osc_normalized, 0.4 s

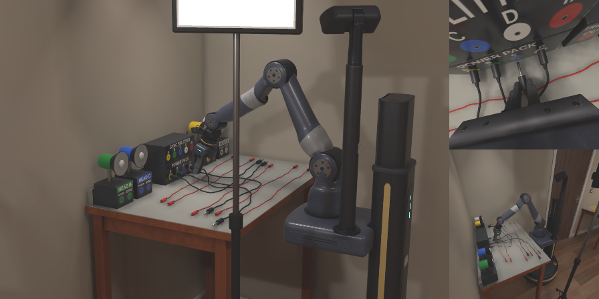R 613 -34 836, 38 1 -93, 2 -100 -1, 14. Base. Camera -654 2156 1563, 45 -86 -25, -89 -46 0

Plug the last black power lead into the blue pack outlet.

[0.038, -0.004, -0.008, 0.000, 0.000, 0.000, 0.99, 0.000, 0.000, 0.000]
